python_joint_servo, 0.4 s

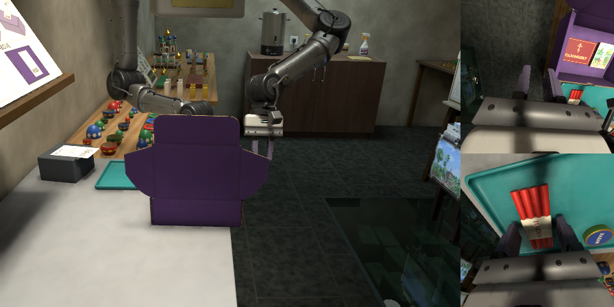R joints 4 7 -32 91 7 -90 49, 369 -94 848, 0 0 -100, -29 -96 0, 65. L joints 62 18 -98 79 48 -58 57, 561 33 959, 33 -11 -94, -32 -95 0, 26. Torso joints 564. Base. Camera 1389 -351 1340, -87 31 -38, 32 95 4
right.servo_j([0.063, 0.116, -0.557, 1.584, 0.128, -1.578, 0.847])
right.gripper.move(0.065)
left.servo_j([1.080, 0.307, -1.704, 1.371, 0.835, -1.007, 0.988])
left.gripper.move(0.026)
torso.move(0.564)
base.move(0.000, 0.000, 0.000)

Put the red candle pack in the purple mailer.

right.servo_j([0.065, 0.112, -0.558, 1.547, 0.125, -1.544, 0.843])
right.gripper.move(0.060)
